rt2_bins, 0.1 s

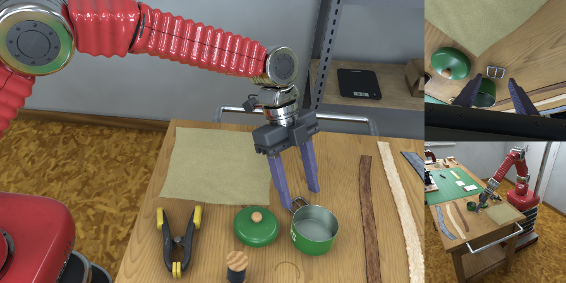R 684 194 39, 31 -34 -89, 74 67 0, 65. Camera 585 -366 682, -11 73 -67, 99 14 -1

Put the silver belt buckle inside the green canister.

0 128 128 124 128 128 128 132
